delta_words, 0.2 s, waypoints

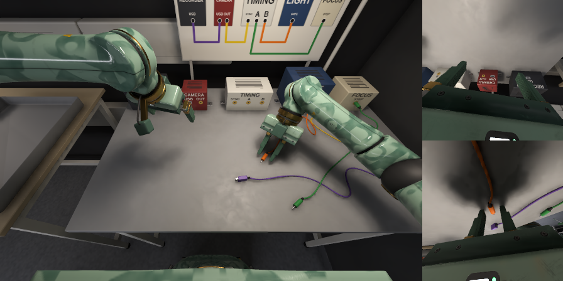R 184 441 286, -33 85 -41, 77 0 -63, 32. L -112 305 333, 10 90 41, -97 -1 26, 110. Base. Head 0 52. Camera 463, 0 79 61, 100 0 0

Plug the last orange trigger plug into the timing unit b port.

R down 6 B500500500
